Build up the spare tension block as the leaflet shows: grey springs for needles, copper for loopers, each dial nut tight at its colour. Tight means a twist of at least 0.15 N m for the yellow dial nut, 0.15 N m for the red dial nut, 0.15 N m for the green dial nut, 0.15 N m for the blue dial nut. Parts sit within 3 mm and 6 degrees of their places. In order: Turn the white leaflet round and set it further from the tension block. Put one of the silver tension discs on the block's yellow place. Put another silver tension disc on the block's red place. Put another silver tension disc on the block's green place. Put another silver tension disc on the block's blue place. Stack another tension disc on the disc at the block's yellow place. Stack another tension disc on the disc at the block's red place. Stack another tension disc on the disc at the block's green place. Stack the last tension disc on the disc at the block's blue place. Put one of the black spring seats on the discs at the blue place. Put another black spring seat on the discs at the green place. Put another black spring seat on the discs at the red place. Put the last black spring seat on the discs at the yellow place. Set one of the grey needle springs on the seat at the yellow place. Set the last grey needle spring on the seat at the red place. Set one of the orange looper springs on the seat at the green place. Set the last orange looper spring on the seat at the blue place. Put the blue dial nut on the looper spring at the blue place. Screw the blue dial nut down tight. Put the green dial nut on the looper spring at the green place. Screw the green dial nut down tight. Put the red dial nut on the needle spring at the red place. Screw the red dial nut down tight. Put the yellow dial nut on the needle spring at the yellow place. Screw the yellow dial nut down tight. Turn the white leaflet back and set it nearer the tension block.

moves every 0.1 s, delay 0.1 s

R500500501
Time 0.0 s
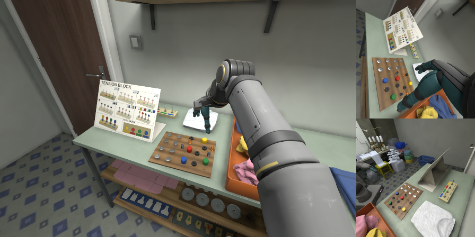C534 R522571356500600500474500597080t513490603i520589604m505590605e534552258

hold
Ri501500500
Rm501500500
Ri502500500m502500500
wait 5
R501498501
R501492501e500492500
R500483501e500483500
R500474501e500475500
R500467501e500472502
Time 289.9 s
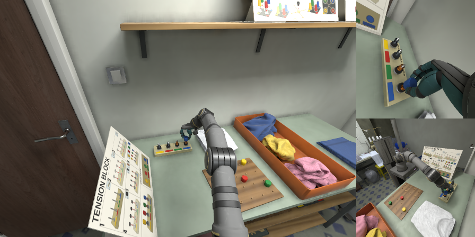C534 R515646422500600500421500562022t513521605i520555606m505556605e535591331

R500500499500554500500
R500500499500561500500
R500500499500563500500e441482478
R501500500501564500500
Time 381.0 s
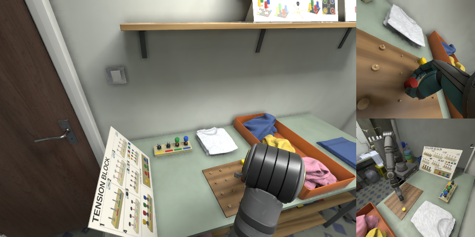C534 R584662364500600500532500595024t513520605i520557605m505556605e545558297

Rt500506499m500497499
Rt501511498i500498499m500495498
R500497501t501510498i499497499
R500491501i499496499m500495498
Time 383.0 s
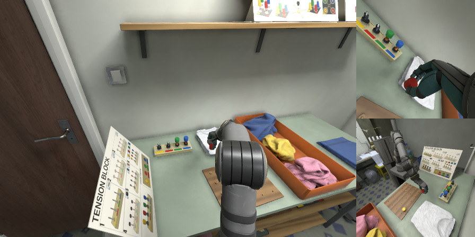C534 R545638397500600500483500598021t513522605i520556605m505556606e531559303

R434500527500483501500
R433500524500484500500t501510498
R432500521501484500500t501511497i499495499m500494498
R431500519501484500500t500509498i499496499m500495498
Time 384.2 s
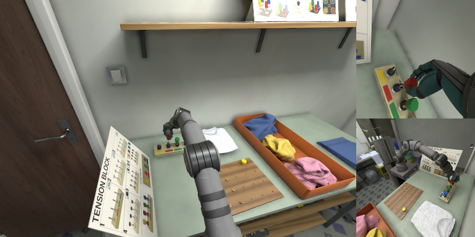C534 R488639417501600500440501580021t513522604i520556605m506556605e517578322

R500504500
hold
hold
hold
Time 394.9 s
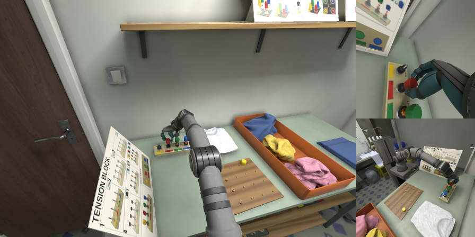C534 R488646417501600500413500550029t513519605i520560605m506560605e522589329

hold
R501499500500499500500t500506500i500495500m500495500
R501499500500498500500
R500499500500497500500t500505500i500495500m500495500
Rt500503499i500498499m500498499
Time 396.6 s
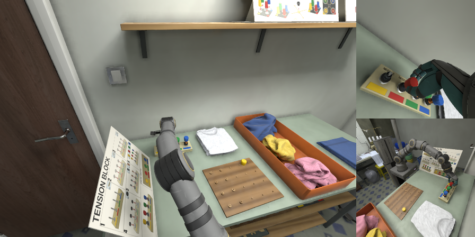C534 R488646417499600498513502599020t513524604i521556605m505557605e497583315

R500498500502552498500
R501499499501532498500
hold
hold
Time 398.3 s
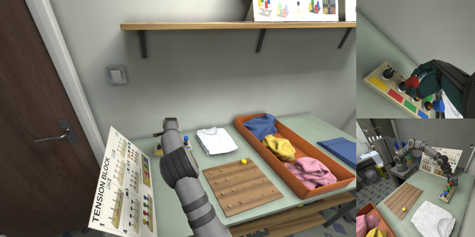C534 R488648417501600498480502598027t512520605i521560605m505560605e503580317

R500494502501435502500
R501495502501439502500
R502496501501455503500
hold
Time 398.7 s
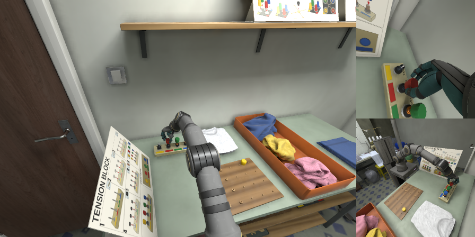C534 R487646417502600500421502561028t513519605i521560605m505560605e519583326

hold
Ri499500500
hold
Rm500501500
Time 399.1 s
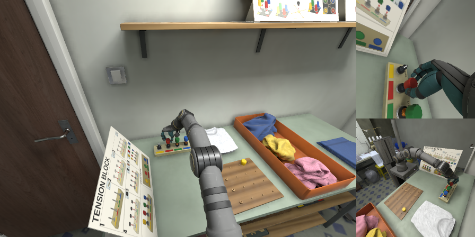C534 R488646417500600500413500550028t513519605i520560605m505560605e523589329

R501500500500499500500t500506500i500495500m500495500
hold
R501500500500498500500t500506500i500495500
R500500500499497500500t500504499i500499500m500499500
R500500500499497500500t501510497i499496499m500496498
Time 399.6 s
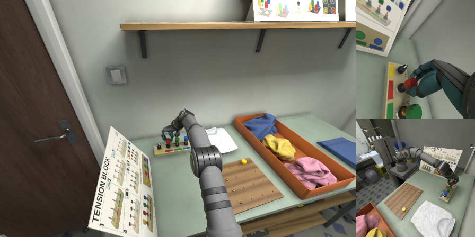C534 R488646417500600500413499549023t513521605i520557606m505557606e523589330

R500500500500497500500t501516495i499493498m500493497
R500500500500508500500t501517495i499492498m500492497
R500500500500529500500t501518494i499491497m500492497
R500499500500549499500e475456471
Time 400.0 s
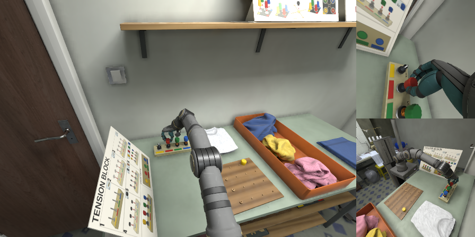C534 R488646417500600500412500548021t513523605i520556605m505556605e523591330

R500500500500560499500t502518495
R501500500500564500500i498493498
R501500500501564500500
R501500500501564500500
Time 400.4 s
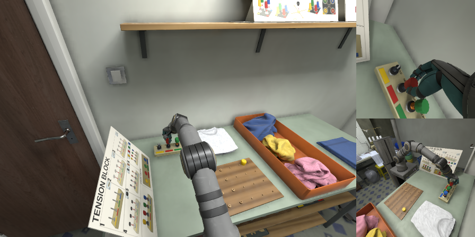C534 R488647417501600499445501584020t511523604i520555605m506556605e513579321

R501499500501564500500
R501498501502565499500
R500498501502565499500
R500498500502559498500
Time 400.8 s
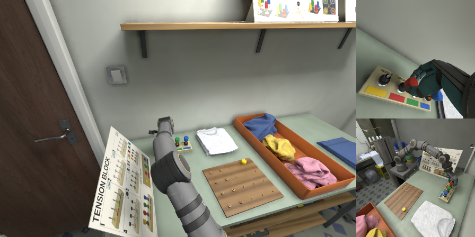C534 R488646417499600498523502597021t513523605i520556605m506557605e495584315

R500499500501540498500
R501499499501521499500
R501499499
hold
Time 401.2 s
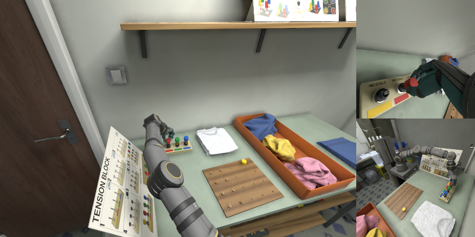C534 R488646417500600500567500574021t512523605i520556605m506557605e493598320

hold
R501499500500499500500t502516495i499492498
R501499500500495500500t501507498i500496499m500497499
R501499500500479500500t500499500i500501500m500501500e491482485
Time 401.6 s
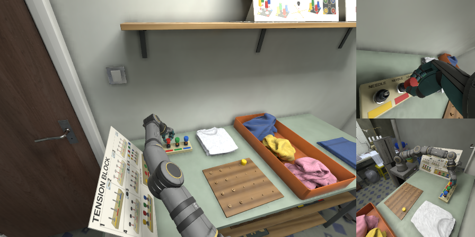C534 R488646417500600500569500572021t513523605i520556605m506557605e493599320

R501499500500460500500
R501500499500446500500t500499500i500502500m500502500
R502501499500439500500t499499500i500502500m500502500
R502501499500437500500t499498500i500503500m500503500
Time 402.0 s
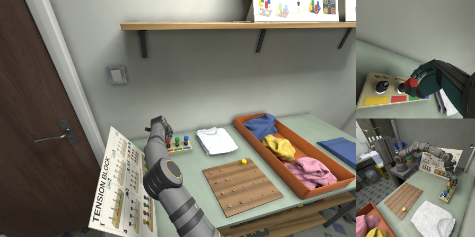C534 R488646417499600499533501595025t513520605i520558605m506559605e492590315

R500499500501436500500m500501500
R499497500502436500500
R499495501502436501500t500499500
R500494502501436502500t500499500
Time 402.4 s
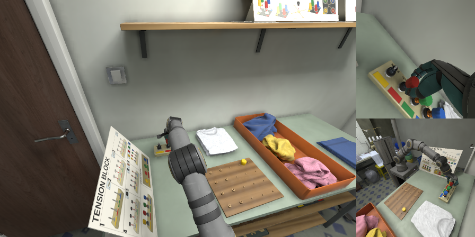C534 R488648417501600498471502596029t512519605i520560605m506560605e508578318

R501496502500439502500i500499500
R503497501500456502500
R503498500500475502500
hold
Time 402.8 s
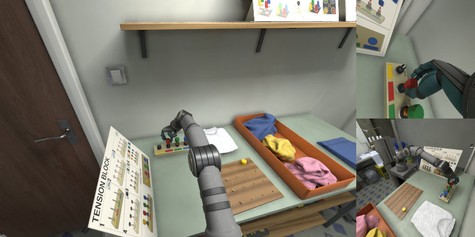C534 R487646417501600500416501554029t512518605i520560605m506560605e521587328

Ri500501500
hold
hold
R501500500500499500500t500507499i500495500m500495500
hold
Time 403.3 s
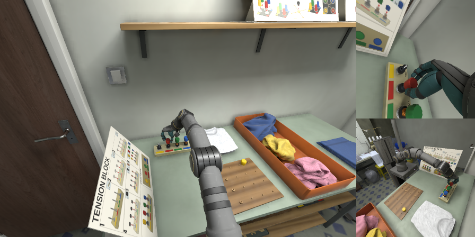C534 R488646417500600500413500550029t512518605i520560605m506560605e523590330

R501500500500498500500t500506500i500495500m500495500
R501499500500497500500t500501500i500499500m500499500
R501499500500497500500t501507498i499497499m500497499
R500500500500500500500t501513496i499494498m499494497
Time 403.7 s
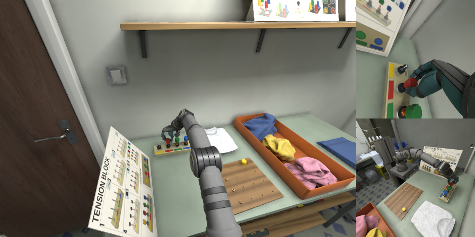C534 R488646417500600500412500548023t512521605i520557606m506557606e523590330

R500500500500518500500t501517495i499492498m499491497
R500500500500539500500i499492498
R500499500500556500500e469456467
R501500499500562500500t501517495
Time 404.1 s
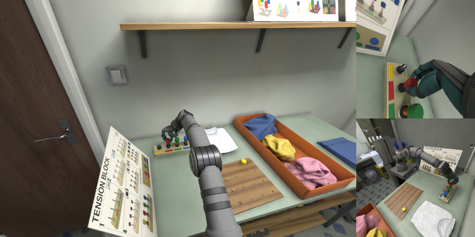C534 R488646417500600499420501561021t513522604i520555605m505556605e521586328

R501500500500564500500
R502500500501564500500
R501499500501564500500
R501499500501564499500
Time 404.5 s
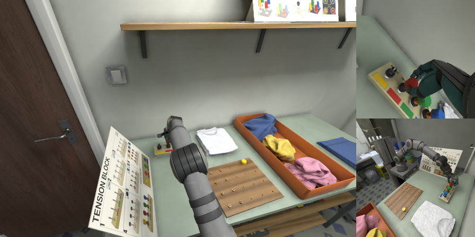C534 R488647417500600498479502598020t512523604i520556605m505557605e506578318

R500498501501565499500
R500498501501564498500
R500499500502550498500
hold
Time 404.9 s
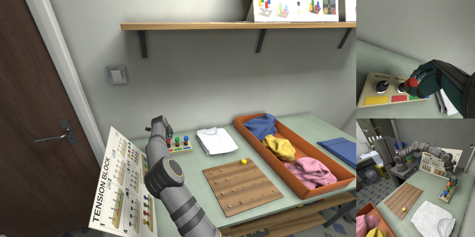C534 R488646417498600499549502587020t512523604i520555605m505556605e492591317

R501499499501512499500
hold
hold
hold
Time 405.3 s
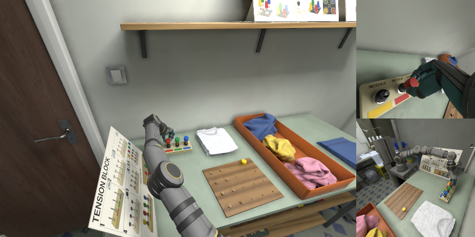C534 R488646417500600500569500572020t512523604i520555605m505556606e492599320

Rt501510498i499495499m500495498
R501499499500496500500t500502500i500499500m500499500
R501499500500479500500t500499500i500501500m500501500
R501499500500460500500t500499500i500501500m500501500
R501500499500445500500t500499500i500502500m500502500e509452481
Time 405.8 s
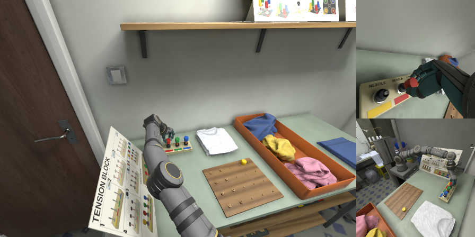C534 R488646417500600500565500576023t512521605i520556606m505557606e492597319

R502501498500439500500t500498500i500503500m500503500
R502501499500437500500
R501499500501436500500
R500497501501436500500
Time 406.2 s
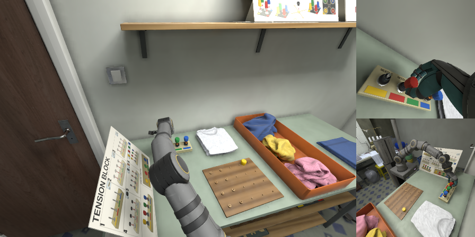C534 R488647417500600499515501599027t512519605i520559606m505560606e498582315

R499495501502436501500
R500495501501436502500
R501496502501439502500
R502496502500456502500
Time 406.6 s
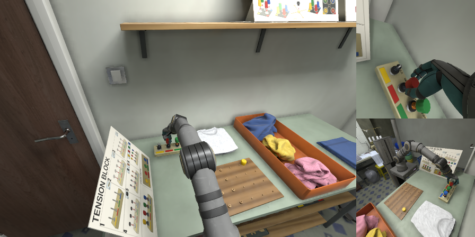C534 R488647417502600499446502584029t512519605i520560606m505560606e517580323

R503498501500475502500t501500500
hold
hold
hold
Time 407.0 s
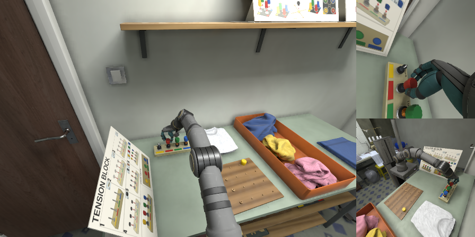C534 R488646417500600500413500550029t513518605i520560606m505560606e523589330

hold
R500499500500499500500t500506500i500494500m501494500
R500499500500498500500
R500499500500497500500t500506500i500494500m500494500
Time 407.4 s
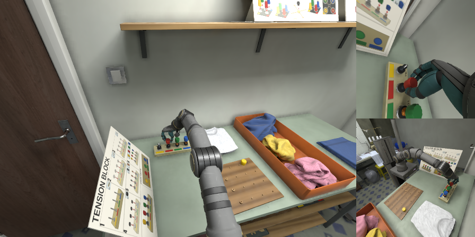C534 R488646417500600500413500549026t513520605i520559606m505559606e523590330

Rt500504499i499497499m500498499
R501500500500497500500t501510497i499495498m500495497
R501500500500501500500t501516495i498492497m500493496
R500500500500518500500t501518495m499492497
